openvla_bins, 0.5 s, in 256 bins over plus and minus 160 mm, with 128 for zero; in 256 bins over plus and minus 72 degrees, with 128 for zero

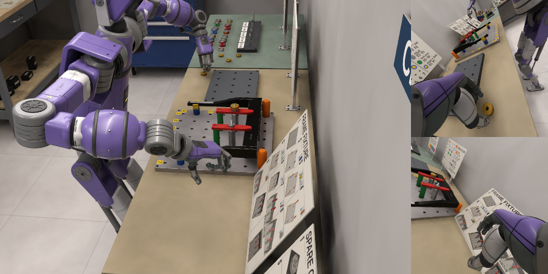R 14 98 1228, 21 77 60, 87 -43 25, 62, tips 15 8 124, 23 85 125, 6 85 126, -10 41 66. L -6 -330 2131, 6 83 55, -35 -50 79, 42, tips 15 -18 124, 24 -75 125, 6 -75 126, -10 -40 66. Base. Camera 924, -6 -83 -55

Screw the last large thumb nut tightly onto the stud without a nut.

128 128 128 128 128 128 163 128 128 128 128 128 128 128 128 128 128 128 128 127 132 132 128 128 128 104 128 125 128 128 130 128 128 131 127 128 128 128 128 128 128
